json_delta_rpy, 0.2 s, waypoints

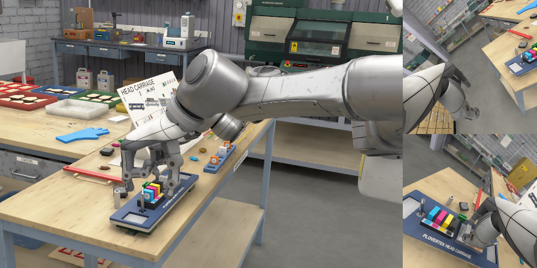R 616 179 80, 1 0 -100, 100 6 1, 11, tips 15 31 134, 17 67 135, 7 49 68, -11 46 60. L 433 511 229, 0 0 -100, -97 -24 0, 37, tips 13 -14 134, 16 -88 136, 7 -47 80, -11 -43 71. Base. Camera 54 1060 551, 43 -85 -31, -88 -47 5

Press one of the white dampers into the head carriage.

{"right": {"position": {"x": 0.7, "y": -0.4, "z": -1.0}, "rotation": {"roll": 0.0, "pitch": -0.1, "yaw": 0.0}, "grip": 0.00, "thumb": {"thumb_x": 1.0, "thumb_y": 22.8, "thumb_z": -7.8}, "index": {"index_x": 3.5, "index_y": -22.5, "index_z": -8.1}, "middle": {"middle_x": 0.0, "middle_y": 0.0, "middle_z": -0.1}, "ring": {"ring_x": 0.0, "ring_y": -0.8, "ring_z": 0.7}}, "left": {"position": {"x": 0.0, "y": -0.2, "z": 0.1}, "thumb": {"thumb_x": 0.3, "thumb_y": 0.4, "thumb_z": 0.0}, "index": {"index_x": -0.3, "index_y": -0.3, "index_z": 0.0}, "middle": {"middle_x": 0.0, "middle_y": 0.0, "middle_z": 0.1}, "ring": {"ring_x": 0.0, "ring_y": 0.0, "ring_z": 0.1}}, "base": {"forward": -0.2, "left": 0.0, "turn_left": 0.0}}
